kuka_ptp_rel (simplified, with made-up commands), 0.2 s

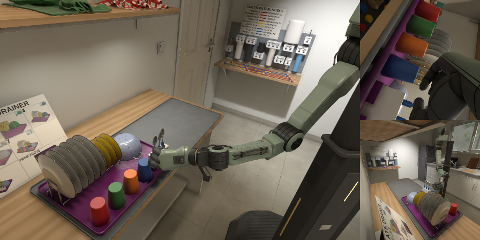R joints -111 30 65 -65 -48 -5, -4 746 121, 82 44 -36, -46 89 4, 9, tips 22 36 129, 23 76 131, 8 52 89, -14 48 79. Torso joints 696. Base. Camera -712 765 726, 85 -11 -52, -8 -99 9

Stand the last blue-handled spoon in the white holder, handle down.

PTP_REL {A1 -1.15, A2 -0.19, A3 1.23, A4 0.32, A5 -1.48, A6 -0.63}
GRIP(9.1)
